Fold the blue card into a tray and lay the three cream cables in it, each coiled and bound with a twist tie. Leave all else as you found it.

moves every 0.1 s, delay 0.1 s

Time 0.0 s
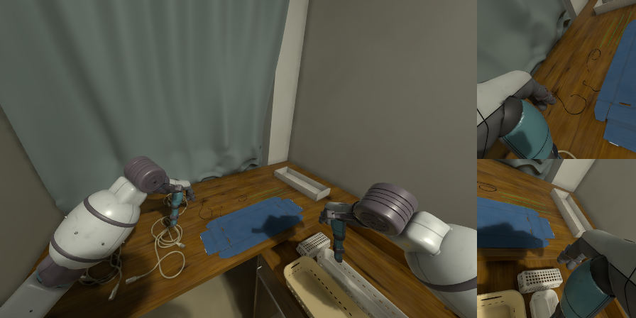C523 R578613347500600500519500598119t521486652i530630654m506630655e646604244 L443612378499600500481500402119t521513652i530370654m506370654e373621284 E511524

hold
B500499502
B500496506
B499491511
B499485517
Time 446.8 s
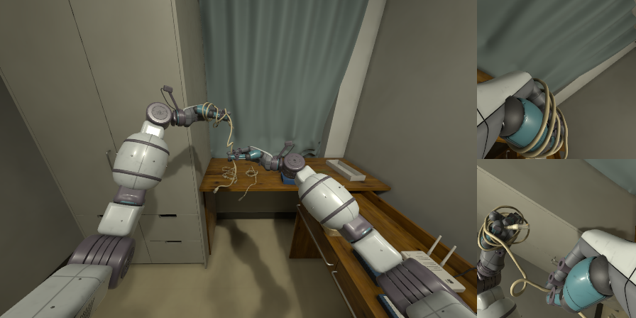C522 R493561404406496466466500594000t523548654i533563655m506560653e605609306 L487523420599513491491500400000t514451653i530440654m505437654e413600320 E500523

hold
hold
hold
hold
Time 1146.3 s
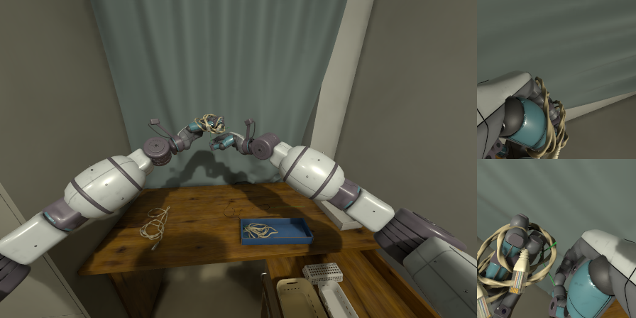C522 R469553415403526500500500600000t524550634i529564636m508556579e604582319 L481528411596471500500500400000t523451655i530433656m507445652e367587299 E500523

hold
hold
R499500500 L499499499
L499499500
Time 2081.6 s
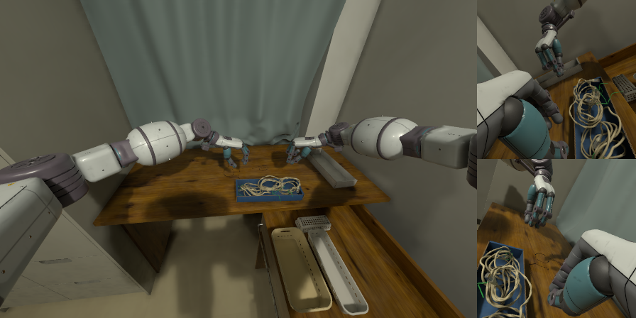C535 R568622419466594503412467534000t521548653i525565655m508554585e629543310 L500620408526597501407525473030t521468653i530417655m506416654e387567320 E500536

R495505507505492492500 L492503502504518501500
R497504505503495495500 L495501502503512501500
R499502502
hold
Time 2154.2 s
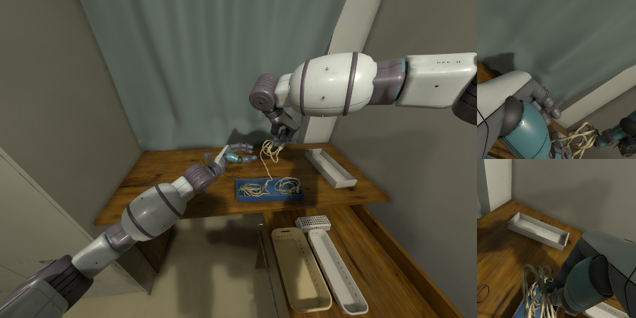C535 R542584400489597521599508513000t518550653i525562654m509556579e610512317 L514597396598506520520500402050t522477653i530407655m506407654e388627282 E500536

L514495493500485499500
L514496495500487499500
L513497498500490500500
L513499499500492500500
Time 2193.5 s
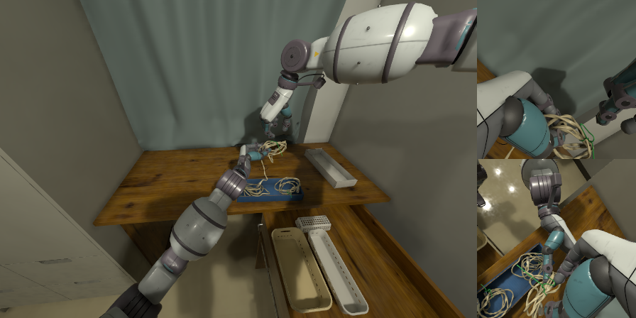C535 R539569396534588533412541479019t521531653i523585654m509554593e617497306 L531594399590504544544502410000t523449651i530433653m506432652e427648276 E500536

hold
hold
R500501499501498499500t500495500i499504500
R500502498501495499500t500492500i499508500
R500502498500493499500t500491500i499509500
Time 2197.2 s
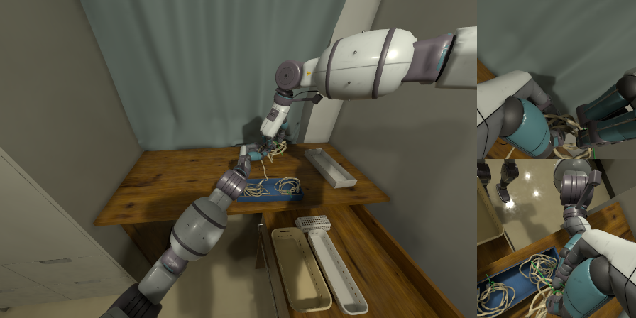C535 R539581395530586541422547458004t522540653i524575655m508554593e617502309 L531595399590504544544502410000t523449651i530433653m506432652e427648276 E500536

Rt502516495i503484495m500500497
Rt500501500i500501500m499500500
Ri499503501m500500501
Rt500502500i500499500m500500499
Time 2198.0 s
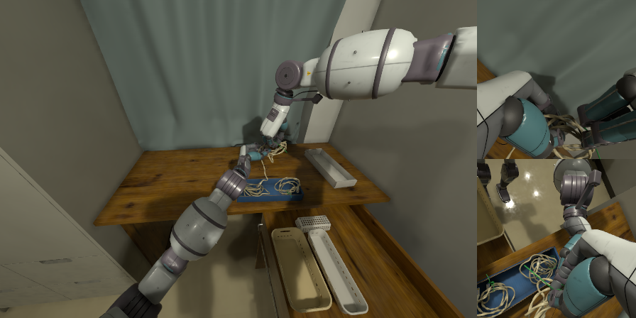C535 R539581395530586541422547458000t522549652i525566653m509554589e617502309 L531595399590504544544502410000t523449651i530433653m506432652e427648276 E500536

Rt500499501i500501501m500500496
Rt500498501i500502501m500500496
Ri500501500m500500499
Rm500500501
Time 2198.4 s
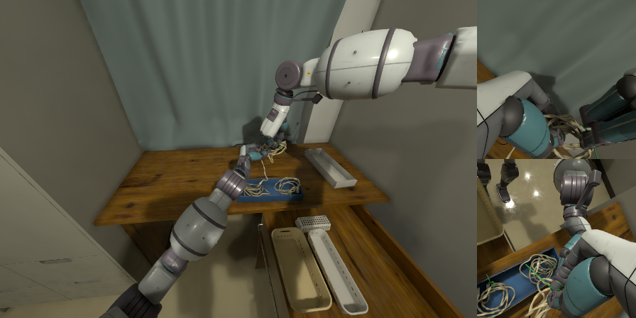C535 R539581395530586541422547458000t522547653i525568654m509555584e617502309 L531595399590504544544502410000t523449651i530433653m506432652e427648276 E500536

Rm500500503
Rm500500504
hold
Ri500501500m500500503
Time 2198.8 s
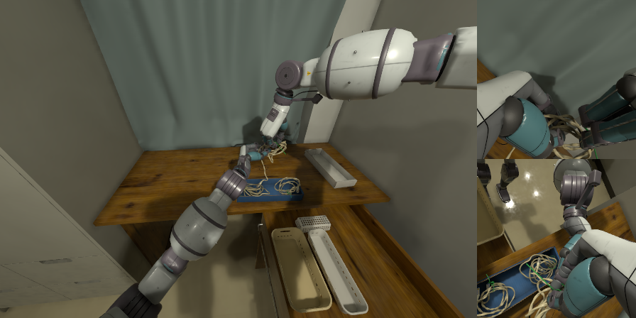C535 R539581395530586541422547458000t522546653i525569654m509554587e617502309 L531595399590504544544502410000t523449651i530433653m506432652e427648276 E500536

hold
Rt500499500m500500502
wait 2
Rm500500501
Rt500503500i500497500
Rt500507498i500493498m500500498
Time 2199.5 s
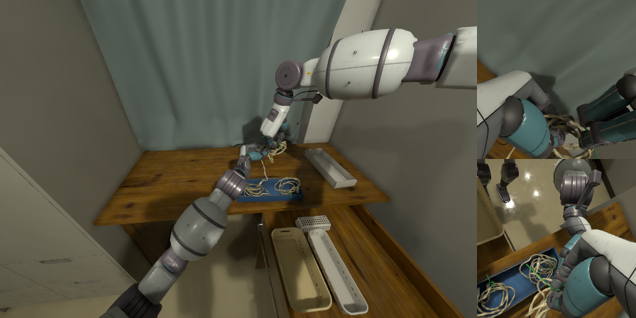C535 R539581395530586541422547458000t522545653i525570654m509554590e617502309 L531595399590504544544502410000t523449651i530433653m506432652e427648276 E500536

Rt501511497i502489497m500500496
hold
Rm500500496
Rm500500496
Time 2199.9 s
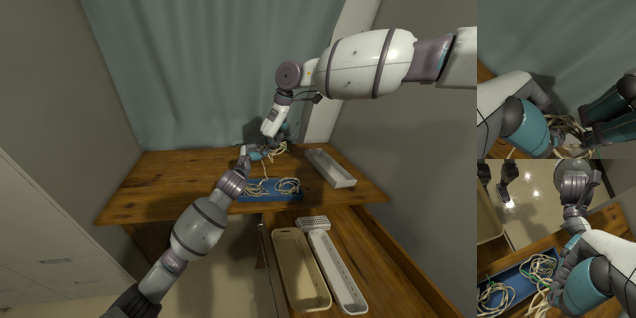C535 R539581395530586541422547458000t523549652i526565654m509554587e617502309 L531595399590504544544502410000t523449651i530433653m506432652e427648276 E500536

Rt500508497m500500496
Rm500500496
Rm500500496
hold
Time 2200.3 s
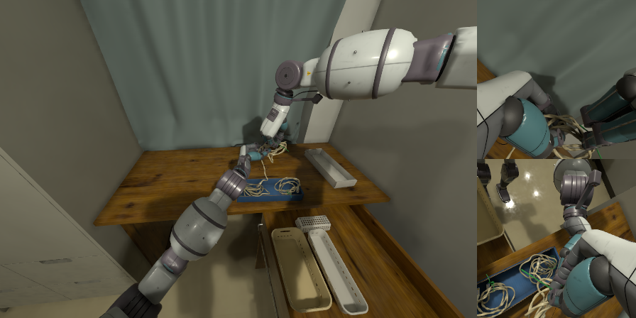C535 R539581395530586541422547458000t523550652i526565654m509555583e617502309 L531595399590504544544502410000t523449651i530433653m506432652e427648276 E500536

Rm500501498
Rm500501498
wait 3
R500501501
hold
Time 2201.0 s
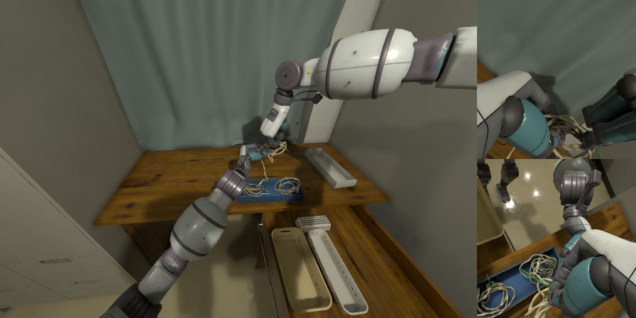C535 R539581395530586541422547458000t523550652i526565654m509556578e617502309 L531595399590504544544502410000t523449651i530433653m506432652e427648276 E500536

R500500500
hold
hold
hold
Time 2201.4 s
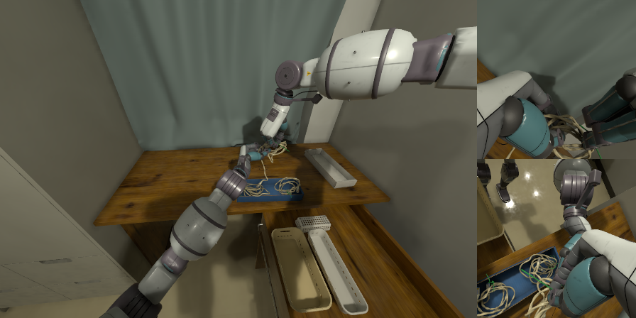C535 R539581395530586541422547458000t523550652i526565654m509556578e617502309 L531595399590504544544502410000t523449651i530433653m506432652e427648276 E500536

hold
R501499501501486496500 L500500502501502500500
R502497501502472492500 L500500503502504500500
R502496501503466490500 L500499504502505500500
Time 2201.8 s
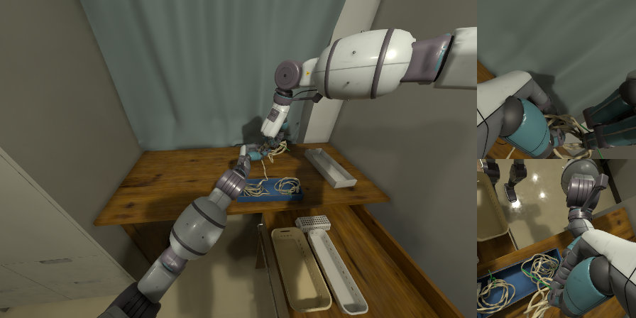C535 R539581395527584546430550449000t523550652i526565654m509556578e616503309 L531594399590504542542503409000t523449651i530433653m506432652e426648276 E500536

R502496501503467490500 L500500503502505500500
R503496501502467489500e493494502 L500500503502505500500
R504496501502467488500 L500500503502505500500
R504496500502467488500 L500499503502506500500
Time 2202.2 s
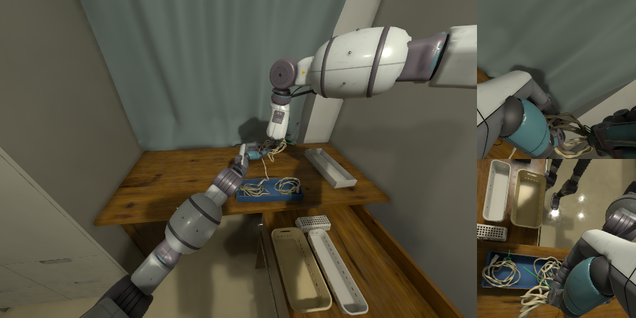C535 R540579396513579559470560426000t523550652i526565654m509556578e615502310 L531594400593503536536505407000t523449651i530433653m506432652e421644280 E500536

R503499500501467488500 L500501503501506500500
R503499500501467488500 L500500504501505500500
R503499500501467488500e498493498 L500500504502505500500
R503499499501468487500 L501499503502505500500
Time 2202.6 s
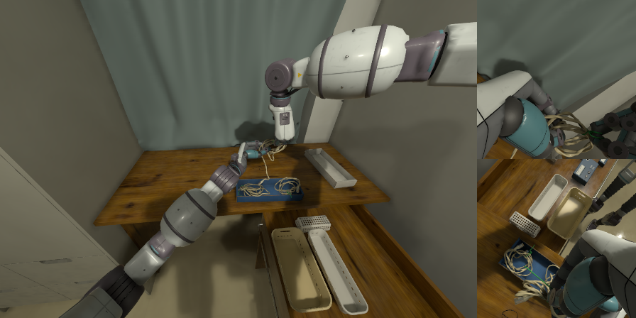C535 R540578397498577563512563423000t523550652i526565654m509556578e614501310 L531594401596502530529507405000t523449651i530433653m506432652e414639284 E500536

R502499499501468487500 L500499503502505500500
R502499500501468487500 L500499503502506500500
R503499501500468487500 L500500504502506500500
R502499502500468487500e501493496 L500499504502505500500
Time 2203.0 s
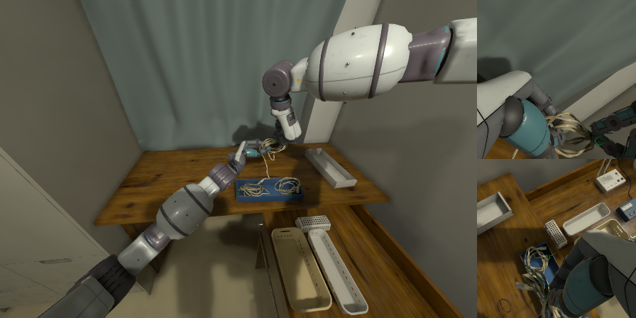C535 R541578396481579559561556444000t523550652i526565654m509556578e614499309 L532594403598501521521510403000t523449651i530433653m506433652e408634289 E500536

R502499502500467486500 L500500503502505500500
R501498501500467486500 L500500503502506500500
R501499501499468486500e501494496 L501499503502506500500
R501499502499469486500 L501500504502505500500
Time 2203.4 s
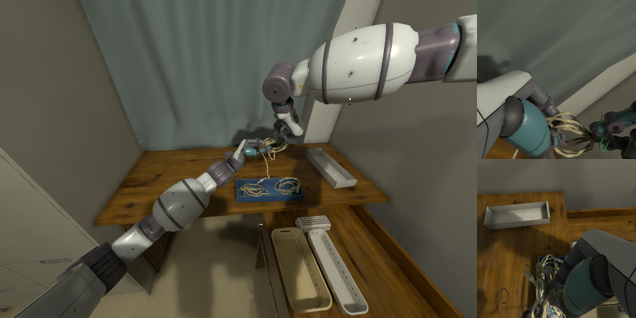C535 R541577397473583548587543476000t523550652i526565654m509556578e615497307 L532594403599500515514513402000t523449651i530433653m506433652e402626294 E500536

R500498503499468486500 L501500503502505500500
R500499502499468486500e505496494 L500500504501505500500
R500499502499470487500 L500499503501505500500
R499499501499481492500 L500500502
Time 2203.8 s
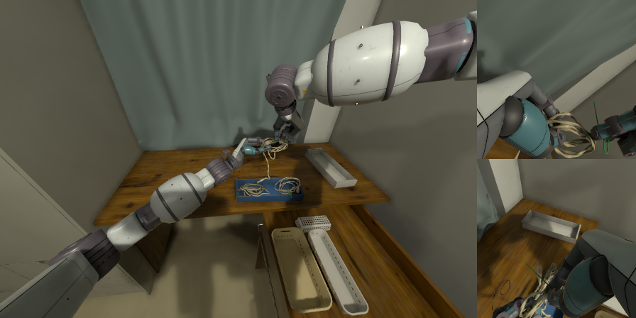C535 R541577397472591531595521523000t523550652i526565654m509556578e616494305 L532593404600499506506515401000t523449651i530433653m506433652e398618299 E500536

hold
hold
hold
hold
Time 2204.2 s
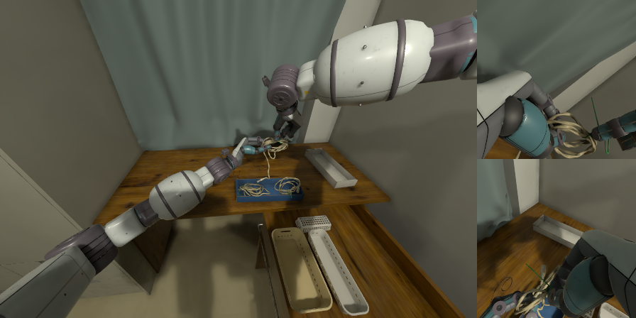C535 R541577397473592528593517534000t523550652i526565654m509556578e617494304 L532593405600499505505516401000t523449651i530433653m506433652e396614302 E500536

hold
hold
hold
hold
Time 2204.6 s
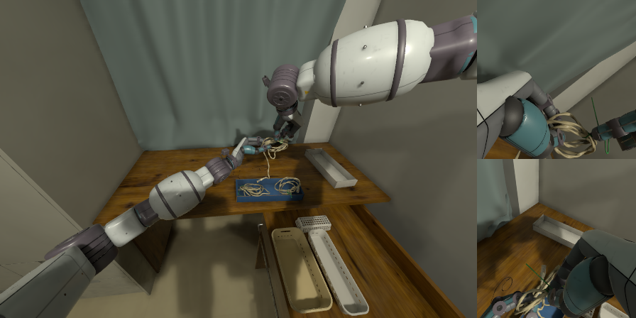C535 R541577397473592528593517534000t523550652i526565654m509556578e617494304 L532593405600499505505516401000t523449651i530433653m506433652e396614301 E500536

R499500499498491495500 L501499500501506502500
R498500498497482491500e498494498 L502499500501512503500
R497499498496477489500 L499497503501515503500e482425534
R496500497494475488500 L499500502500517504500e491429532
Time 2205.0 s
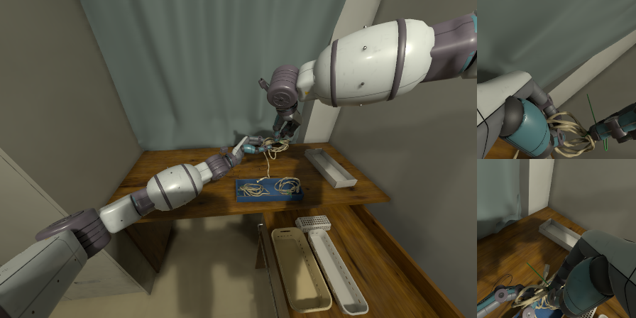C535 R541577396477595521587510548000t523550652i526565654m509556578e617493304 L533593405600501494494517402000t523449651i530433653m506433652e392604307 E500536

R496503496493473488500 L500504502500519506500
R495498497493471488500 L501499502500520506500
R495499497493469487500e500495497 L501498502501520506500
R494500497492468488500e497495499 L501499501501520506500
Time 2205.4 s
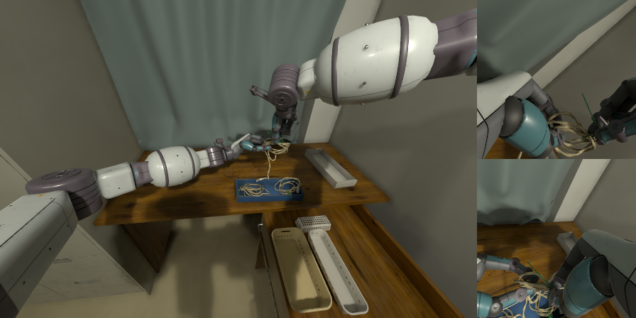C535 R540577394488599506567503574000t523550652i526565654m509556578e617491303 L533594404596506472471516406000t523449651i530433653m506433651e392577320 E500536

R493500497491468488500 L502498502501521506500
R493500497491469489500 L502499502500521506500
R493502498491469490500t500507498 L503501501500521506500
R493500499490468491500 L504500501501521506500
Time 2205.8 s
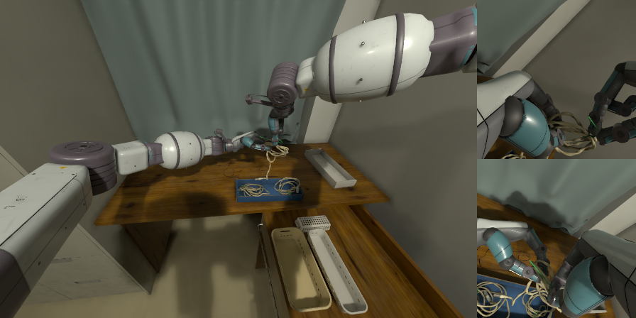C535 R538578393507599492527505596000t523550652i526565654m509556578e615491304 L533595404583513446444514418000t523449651i530433653m506433651e405562329 E500536

R492500498490468491500e497503504 L505498501501521505500
R492500497490468491500e497503504 L505499500501521505500
R492500497490468492500e496505506 L504501499501520505500
R493500498492474494500i501492497e496505506 L504499500501517504500
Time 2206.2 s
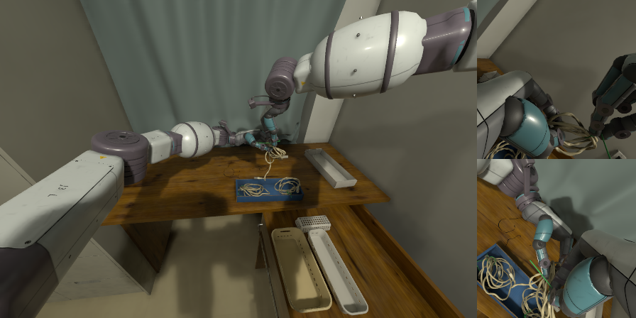C535 R535578391529595486478521595000t523550652i526566654m509556578e614492305 L533595402560520422420509441000t523449651i530433653m506433651e425559335 E500536

R495501499494480496500t500507498e498504504 L504499500500514503500
R496501498494483497500 L504502499500512503500
R496499498495485498500 L503501498500510502500
R498499499497491499500 L502499498500506501500
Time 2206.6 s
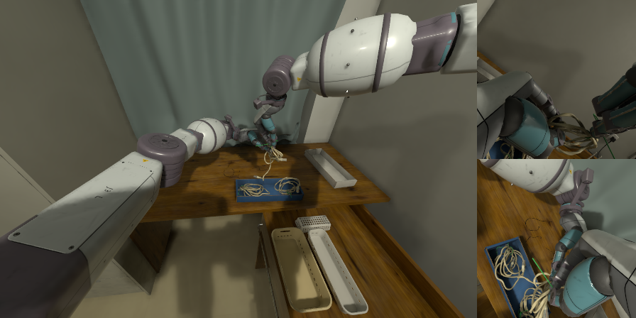C535 R533578391538592487456530584000t522551652i526566654m509556578e612494308 L533595402545522413411505455000t523449651i530433652m506433651e448562337 E500536

hold
hold
R498499500500500500500
hold
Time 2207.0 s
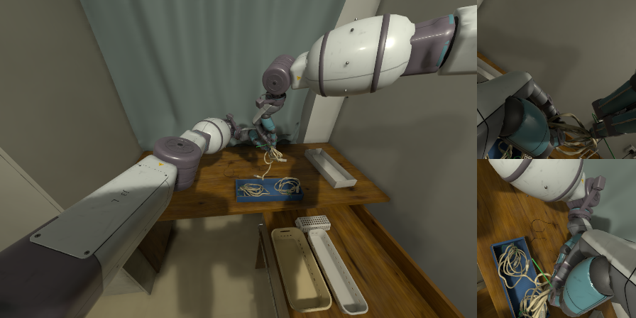C535 R533578391540591488449533580000t522551652i526566654m509556578e613495308 L533595402540523411409504460000t523449651i530433652m506433651e458564336 E500536

R500500500
hold
hold
hold
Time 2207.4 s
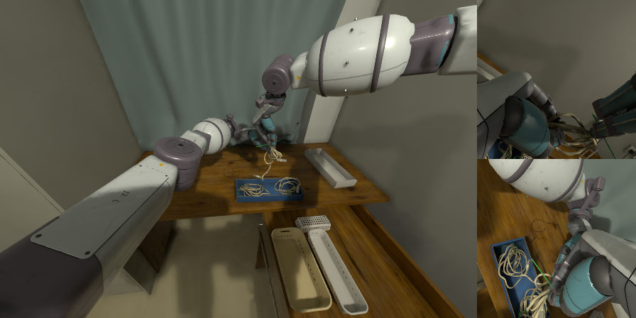C535 R533578391540591488449533580000t522550652i526566654m509556578e612495308 L533595402540523411408504460000t523449651i530433652m506433651e458564336 E500536

hold
L498500501500497500500
L496500500500493500500
L493498499500490500500
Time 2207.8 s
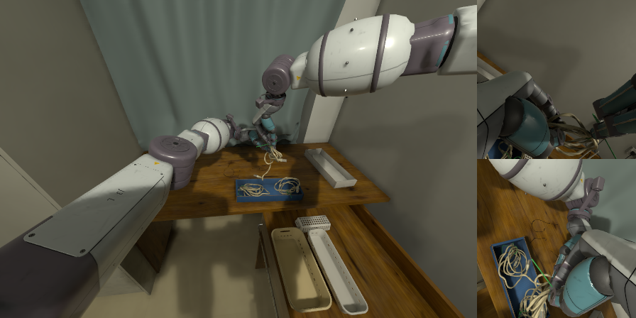C535 R533578391540591488449533580000t522550652i526566654m509556578e612495308 L533595402542523412410504458000t523449651i530433653m506433651e455563336 E500536

L492498498500488500500
L492498498500486500500
L492498498500485500500
L492498498500485500500
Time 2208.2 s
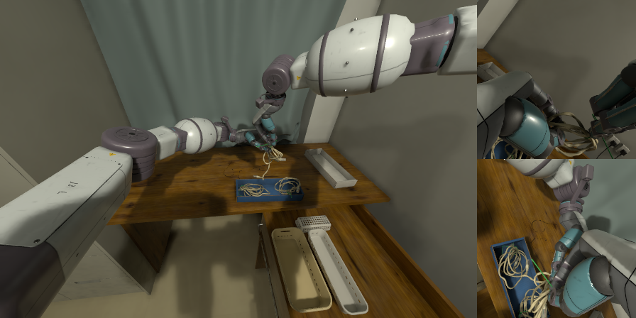C535 R533578391540591488449533580000t522550652i526566654m509556578e613495308 L531594401556522420418504443000t523449651i530433653m506433652e430557336 E500536

L492498498500485500500
L492498497500485500500
L492497497500485500500
L492498497500486500500
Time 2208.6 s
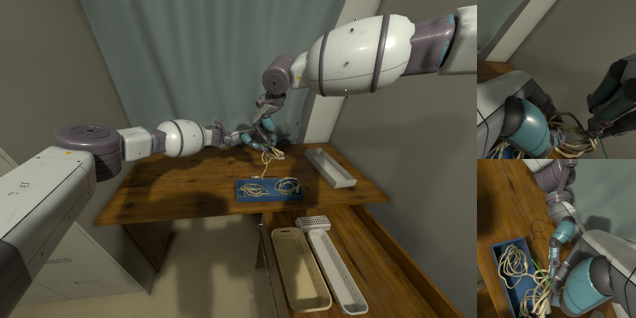C535 R533578391540591488449533580000t522550652i526566654m509556578e612495308 L529594401572522434431504427000t523449651i530433653m506432652e410553332 E500536

L493499497500486500500
L494500497500487500500
L495500498500491500500t500489496i500506498m500499500
Lt499509501i500491501m500488502
